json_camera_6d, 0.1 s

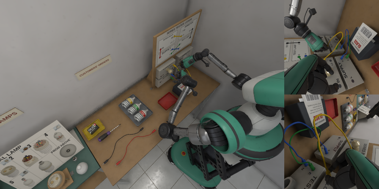R 353 -261 1208, -29 -14 95, -72 68 -12, 2, tips 16 33 124, 16 55 125, 7 45 62, -10 43 56, -22 42 51. L 255 -112 1038, -55 7 83, -62 63 -47, 13, tips 14 -27 124, 15 -67 125, 6 -44 74, -10 -40 66, -22 -39 60. Base. Camera 1053, -4 -55 -84
{"right": {"position": [0.353, -0.261, 1.208], "rotation": [0.627, 0.719, 0.299, -0.723, 0.680, -0.119], "gripper": 0.002, "thumb": [0.016, 0.033, 0.124], "index": [0.016, 0.055, 0.125], "middle": [0.007, 0.045, 0.062], "ring": [-0.010, 0.043, 0.056], "little": [-0.022, 0.042, 0.051]}, "left": {"position": [0.255, -0.112, 1.038], "rotation": [0.556, 0.775, 0.300, -0.622, 0.628, -0.468], "gripper": 0.013, "thumb": [0.014, -0.027, 0.124], "index": [0.015, -0.067, 0.125], "middle": [0.006, -0.044, 0.074], "ring": [-0.010, -0.040, 0.066], "little": [-0.022, -0.039, 0.060]}, "base": [0.000, 0.000, 0.000]}

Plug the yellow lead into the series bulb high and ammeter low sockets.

{"right": {"position": [0.352, -0.261, 1.209], "rotation": [0.627, 0.719, 0.300, -0.723, 0.681, -0.119], "gripper": 0.000, "thumb": [0.016, 0.047, 0.120], "index": [0.018, 0.043, 0.120], "middle": [0.007, 0.045, 0.062], "ring": [-0.010, 0.043, 0.056], "little": [-0.021, 0.042, 0.051]}, "left": {"position": [0.255, -0.112, 1.039], "rotation": [0.557, 0.775, 0.299, -0.622, 0.627, -0.468], "gripper": 0.014, "thumb": [0.014, -0.027, 0.124], "index": [0.015, -0.066, 0.125], "middle": [0.006, -0.044, 0.074], "ring": [-0.010, -0.040, 0.066], "little": [-0.021, -0.039, 0.060]}, "base": [0.000, 0.000, 0.000]}
